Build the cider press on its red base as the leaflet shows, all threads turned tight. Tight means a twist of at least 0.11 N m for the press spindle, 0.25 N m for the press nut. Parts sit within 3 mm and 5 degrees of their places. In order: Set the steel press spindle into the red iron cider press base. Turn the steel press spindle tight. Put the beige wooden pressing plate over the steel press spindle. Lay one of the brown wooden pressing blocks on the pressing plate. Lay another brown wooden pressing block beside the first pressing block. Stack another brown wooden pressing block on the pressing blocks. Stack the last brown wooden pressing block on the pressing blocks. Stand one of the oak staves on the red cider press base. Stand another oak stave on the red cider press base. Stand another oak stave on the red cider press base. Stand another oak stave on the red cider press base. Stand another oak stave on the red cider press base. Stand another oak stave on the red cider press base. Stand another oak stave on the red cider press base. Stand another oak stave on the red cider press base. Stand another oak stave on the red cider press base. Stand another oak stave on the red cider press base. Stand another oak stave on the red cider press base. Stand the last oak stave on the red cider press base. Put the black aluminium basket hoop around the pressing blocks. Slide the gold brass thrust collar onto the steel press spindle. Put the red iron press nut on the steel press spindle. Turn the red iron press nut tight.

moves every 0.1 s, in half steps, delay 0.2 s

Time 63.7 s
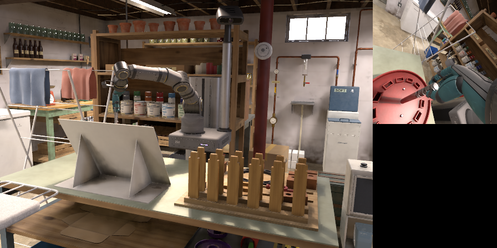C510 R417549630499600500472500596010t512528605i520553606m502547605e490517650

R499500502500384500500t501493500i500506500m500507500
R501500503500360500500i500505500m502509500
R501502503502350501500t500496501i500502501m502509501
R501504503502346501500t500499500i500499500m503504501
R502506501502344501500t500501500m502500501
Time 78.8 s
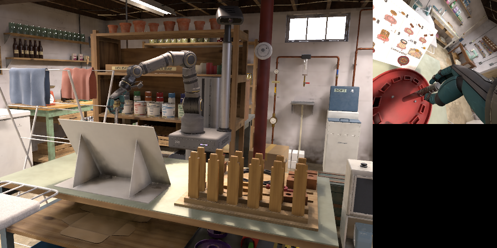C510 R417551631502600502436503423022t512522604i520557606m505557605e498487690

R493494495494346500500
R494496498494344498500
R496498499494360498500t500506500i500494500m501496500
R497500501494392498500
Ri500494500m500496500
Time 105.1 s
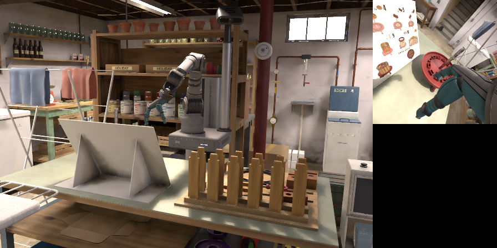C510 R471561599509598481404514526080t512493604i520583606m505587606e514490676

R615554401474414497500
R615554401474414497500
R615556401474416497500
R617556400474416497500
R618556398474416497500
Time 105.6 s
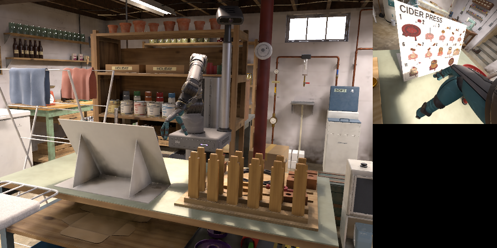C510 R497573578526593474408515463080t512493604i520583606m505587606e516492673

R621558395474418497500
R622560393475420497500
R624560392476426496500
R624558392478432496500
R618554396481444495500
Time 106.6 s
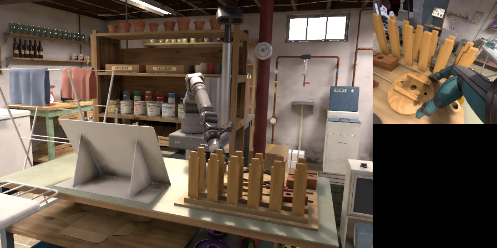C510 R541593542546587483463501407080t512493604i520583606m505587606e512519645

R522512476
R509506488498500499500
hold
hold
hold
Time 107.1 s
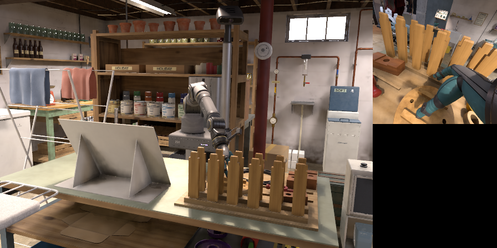C510 R547595537547587482464500407080t512493604i520583606m505587606e515527642

R498498499
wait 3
R490498516502500507500
R482498532505502515500
R477496545509504522500
R476494549510506525500
R476494542509506522500
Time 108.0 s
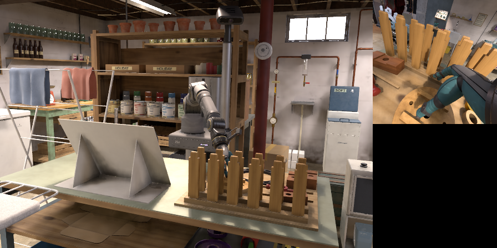C510 R545596540542589483463500407080t512493604i520583606m505587606e517523644

R479496535507504515500
R486496522505502510500
hold
R496498505
hold
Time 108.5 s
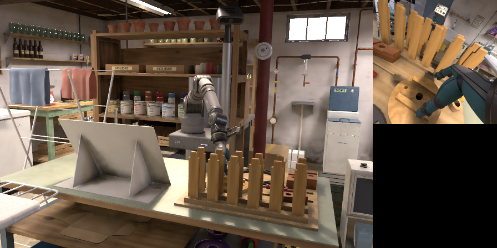C510 R541595546532594486461500408080t512493604i520583606m505587606e521517647

hold
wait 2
R497516501
R497532503
R497546503
R497548503t500504500i500502499m500498499
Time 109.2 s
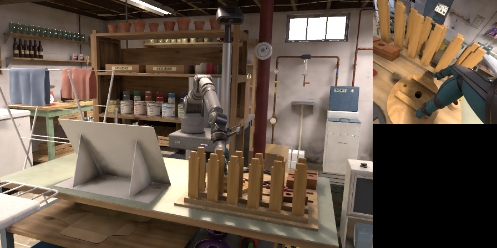C510 R541596547531594487461500408080t512493604i520583606m505587606e521518647

R497544501t500506500i500500499m500496499
R499536502499500497500t500506500i500500499m500495500
R497522501t500505500i500501499m500494500
R497512501t500506500i501504498m500494500
Rt500501500i500507498m500495500
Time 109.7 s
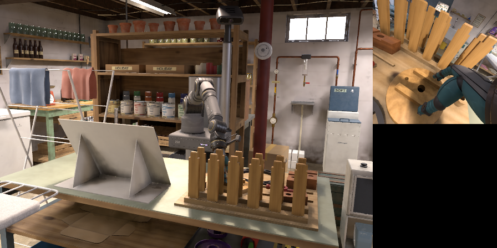C510 R541605547531594487461500408070t513498604i519580607m505582605e522522645

Rt500506501i500504499m500498500
Rt500517500i500498500m500493500
Rt501528499i500490502m500488500
Rt501531497i500489502m500485499
Rm499484499
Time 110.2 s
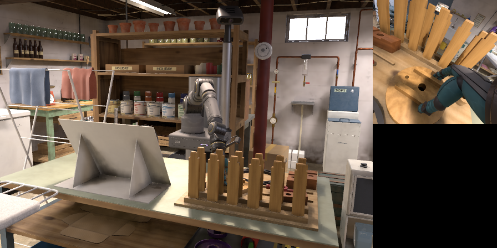C510 R541605547532594486461500408066t513501604i520581607m506580605e522522645

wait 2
R498480499
R495456502
R481432510
R459420526
R426414546500502500500
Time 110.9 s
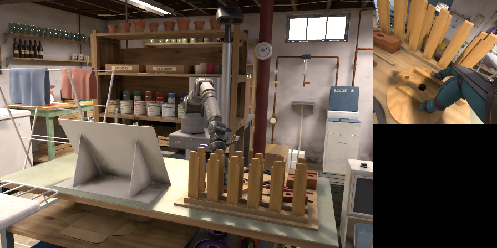C510 R540601547532594486461500408065t513502605i520580607m505579605e521519646

R396414564
R373414580
R362416588500502500500
R357418591502504501500
R356418592
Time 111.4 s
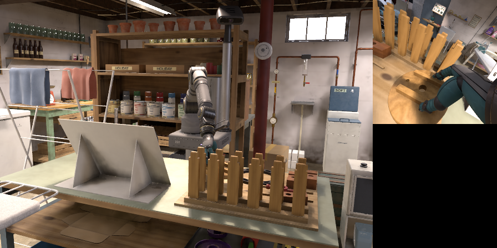C510 R525587557532594486460500408065t513502605i520580607m504580605e509502658

R353418594502504501500
R353420594500504500500e422456610
R353420594500504500500
R353420594500506500500
R351418593
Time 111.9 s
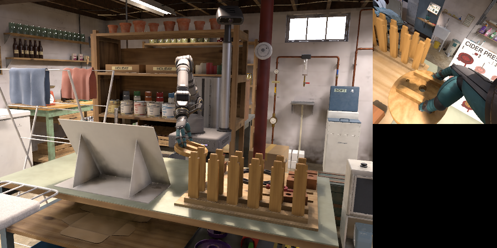C510 R494570576531594485457500410065t512502605i520580607m504580605e493492678

R353420594500506500500
R353420594
R353420594500504500500
R354418592500504500500
R354420592
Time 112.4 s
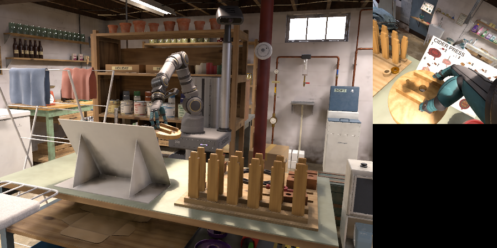C510 R469557592530594484453500411065t512502605i520580607m504580605e491488694

R360422587501504498500
R368426584
R384436573
R403446563i498492501m501483498
R426460546
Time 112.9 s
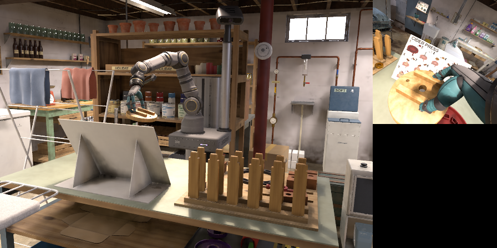C510 R440541610530594483451500413065t512502605i520580607m504580605e488488700

R447472534
R467482520
hold
hold
hold
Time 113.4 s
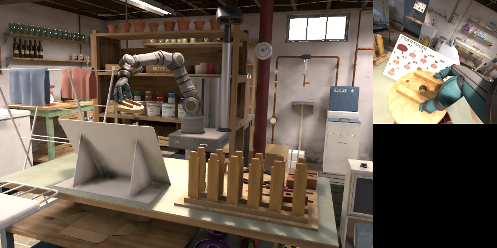C510 R430536617530594484451500413065t512502605i519580607m505579605e483490702

hold
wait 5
R484500515497500497500e486506514
R468502531492500493500
R449504547490502488500
R439504557488502485500
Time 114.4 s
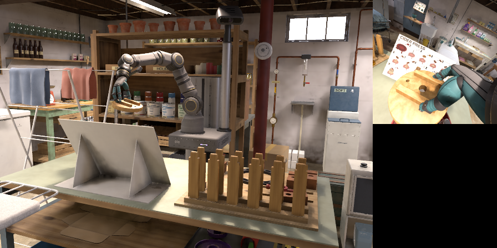C510 R428535618531593482451500413065t512502605i519580607m505579605e482490703

R436504560488500485500
R435504562488500485500
R439504557488500485500
R446506549490502486500
R462512535
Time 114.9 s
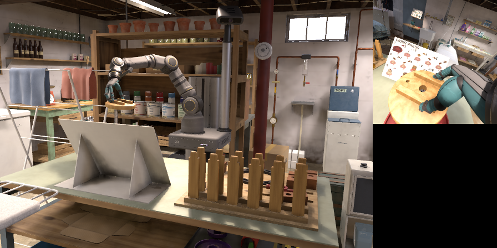C510 R417536629540588475451498413065t512502605i519580607m505579605e473495709

R478520520
R490524509499500497500
R497522503
R500516500
hold
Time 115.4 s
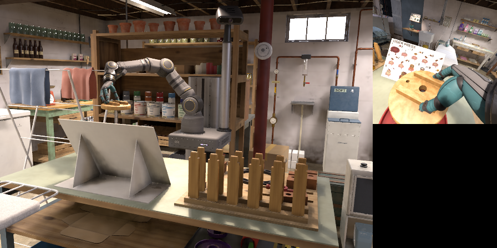C510 R412540634544586472450498413065t512502605i519580607m505579605e469499711

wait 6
R501498498
hold
hold
R501522498
R501548498
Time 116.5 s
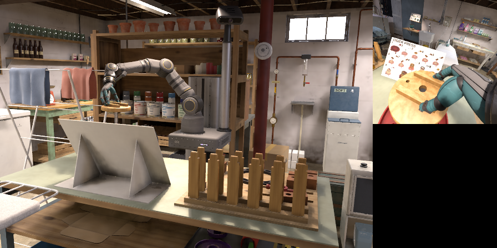C510 R412541634544586473450498413065t512502605i519580607m505579605e469499711

R500580500
R500602500
R500616500
R500622500
R500624500
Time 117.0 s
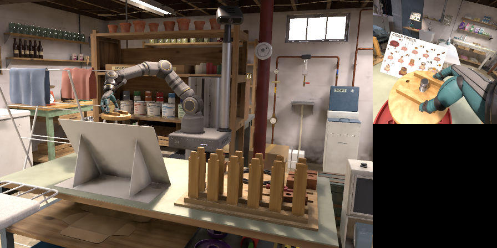C510 R412555634544586472450498413065t512502605i519580607m505580605e466502713

R501622498
R503612499e463548514
R503600499
R502578501
R500560500
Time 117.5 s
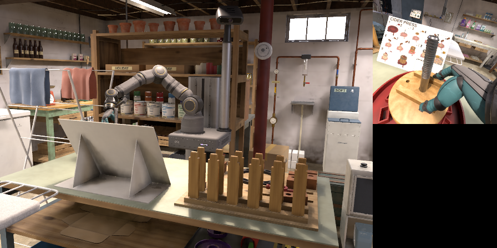C510 R412580634544585472450498413065t512502605i519580607m505580605e459510715

R501544498
R501534498
R501522498
hold
hold
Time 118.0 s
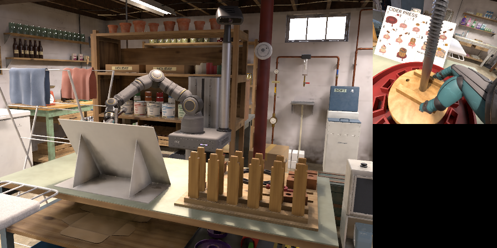C510 R412587634544586472450497413065t512502605i519580607m505580605e456515715

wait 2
R500502500
R500506500t503522499i500494501m501487500
R501508498t501507500i500498500m500496500
R503506499t500499500i500501500m500501500
Rt499499500i499501500
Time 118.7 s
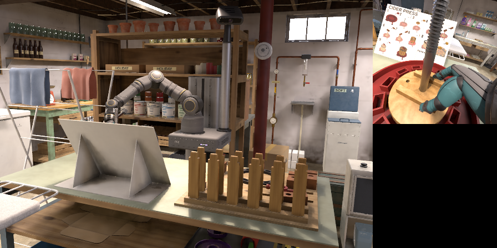C510 R412589634544586472450497413065t512502605i519580607m505580605e455515715

Rt500499500i499502500m500502500
Rt500499500m500502500
Rt500496500m500504500
Rt500497500m499505500
hold
Rm499504500
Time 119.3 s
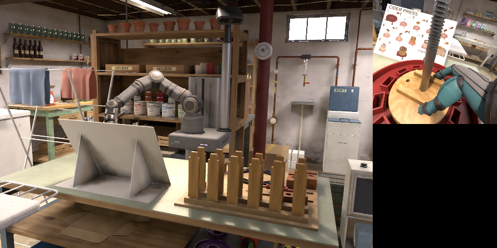C510 R412589633543586472450497413074t512497604i519582606m505585605e455516716

hold
hold
R500500500i501500500
Rm499501501
Rm499500501
hold
Rm499499500
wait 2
R498480499m499498500
R495458502t501503500i500505498m500497500
R484444514t501505500m501492500
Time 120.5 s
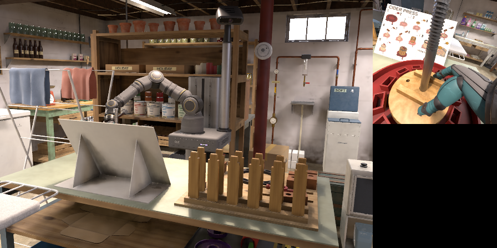C510 R412589634544586472450497413075t512497604i520582607m504586605e456515716

R477444528t501505500m501488500
R492458550500498500500t500505500i501505499m501489500
R518474568500494500500t500505500m500495500
R559488577499486502500i500501500
R598498570499474504500t501512500i500494501m500496499
